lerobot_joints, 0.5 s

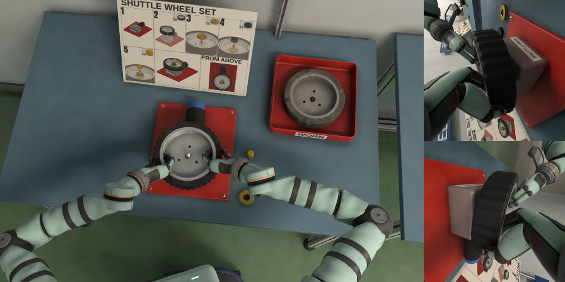R joints 58 62 -61 120 50 -39 -13, 519 -99 116, 76 4 -65, -5 100 1, 21, tips 11 22 103, 19 56 105, 5 55 104. L joints 53 52 -54 122 44 -55 -3, 512 70 115, 75 3 -66, -6 100 -3, 21, tips 10 -21 104, 16 -54 105, 5 -56 105. Torso joints 235. Base. Camera 142 -63 1324, 33 -2 -95, -7 -100 0
{"right_j1.pos": 58.3, "right_j2.pos": 62.3, "right_j3.pos": -61.0, "right_j4.pos": 120.2, "right_j5.pos": 49.8, "right_j6.pos": -39.0, "right_j7.pos": -13.1, "right_grip.pos": 26, "right_thumb_x.pos": 11.2, "right_thumb_y.pos": 22.0, "right_thumb_z.pos": 103.4, "right_index_x.pos": 18.6, "right_index_y.pos": 55.7, "right_index_z.pos": 104.7, "right_middle_x.pos": 4.7, "right_middle_y.pos": 55.2, "right_middle_z.pos": 104.3, "left_j1.pos": 52.6, "left_j2.pos": 52.4, "left_j3.pos": -54.0, "left_j4.pos": 122.0, "left_j5.pos": 44.2, "left_j6.pos": -54.6, "left_j7.pos": -2.7, "left_grip.pos": 26, "left_thumb_x.pos": 10.2, "left_thumb_y.pos": -21.4, "left_thumb_z.pos": 103.8, "left_index_x.pos": 15.9, "left_index_y.pos": -53.9, "left_index_z.pos": 104.7, "left_middle_x.pos": 4.6, "left_middle_y.pos": -55.5, "left_middle_z.pos": 105.1, "t1.pos": 234.6, "forward.pos": 0.0, "left.pos": 0.0, "turn_left.pos": 0.0}

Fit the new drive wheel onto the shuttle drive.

{"right_j1.pos": 57.6, "right_j2.pos": 61.8, "right_j3.pos": -61.1, "right_j4.pos": 119.8, "right_j5.pos": 48.9, "right_j6.pos": -38.8, "right_j7.pos": -13.3, "right_grip.pos": 8, "right_thumb_x.pos": 11.2, "right_thumb_y.pos": 32.5, "right_thumb_z.pos": 99.9, "right_index_x.pos": 18.5, "right_index_y.pos": 50.1, "right_index_z.pos": 103.2, "right_middle_x.pos": 4.5, "right_middle_y.pos": 50.2, "right_middle_z.pos": 102.3, "left_j1.pos": 51.8, "left_j2.pos": 51.9, "left_j3.pos": -54.3, "left_j4.pos": 121.3, "left_j5.pos": 43.0, "left_j6.pos": -54.0, "left_j7.pos": -3.1, "left_grip.pos": 8, "left_thumb_x.pos": 11.4, "left_thumb_y.pos": -32.9, "left_thumb_z.pos": 99.8, "left_index_x.pos": 16.2, "left_index_y.pos": -46.4, "left_index_z.pos": 102.2, "left_middle_x.pos": 4.5, "left_middle_y.pos": -51.0, "left_middle_z.pos": 103.6, "t1.pos": 234.8, "forward.pos": 0.1, "left.pos": 0.1, "turn_left.pos": 0.0}
